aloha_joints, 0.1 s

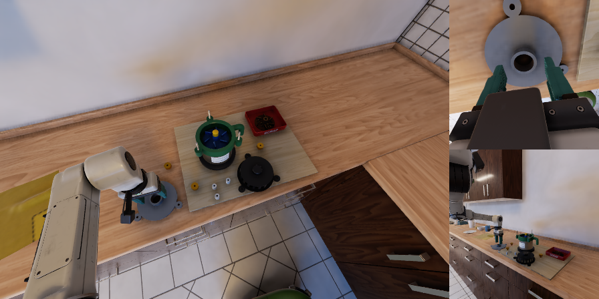R joints -85 67 94 71 -70 -79 9, 715 370 50, 0 0 -100, 4 -100 0, 62. Torso joints 589. Base. Head -14 59. Camera 508 178 601, 50 -13 -86, -25 -97 0
[-1.487, 1.175, 1.648, 1.239, -1.219, -1.379, 0.160, 0.66, 0.589, 0.000, 0.000, 0.000, -0.250, 1.026]

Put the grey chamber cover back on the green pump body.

[-1.483, 1.175, 1.656, 1.232, -1.221, -1.369, 0.159, 0.66, 0.589, 0.000, 0.000, 0.000, -0.248, 1.025]
